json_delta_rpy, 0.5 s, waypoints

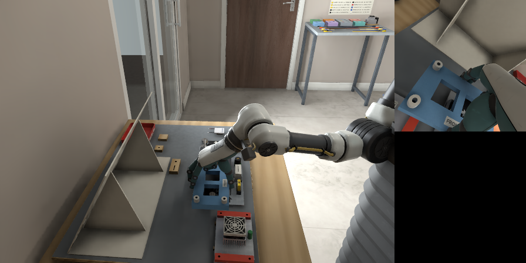R 561 -197 924, 0 0 -100, 96 -29 0, 92, tips 14 -7 124, 23 101 125, 6 99 125, -10 43 56, -22 42 51. Base. Camera 703 397 1466, -15 -84 -52, -98 19 -2

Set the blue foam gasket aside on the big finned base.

{"arm": {"position": {"x": -2.0, "y": 0.4, "z": -2.0}, "rotation": {"roll": 0.4, "pitch": -0.1, "yaw": 0.3}, "grip": 0.81, "thumb": {"thumb_x": 0.4, "thumb_y": 22.4, "thumb_z": 3.0}, "index": {"index_x": 0.6, "index_y": -7.4, "index_z": 1.8}, "middle": {"middle_x": 0.8, "middle_y": -12.0, "middle_z": 0.8}, "ring": {"ring_x": -0.4, "ring_y": -0.4, "ring_z": -0.4}, "little": {"little_x": 0.4, "little_y": 0.0, "little_z": -0.1}}, "base": {"forward": 0.1, "left": -0.1, "turn_left": 0.0}}
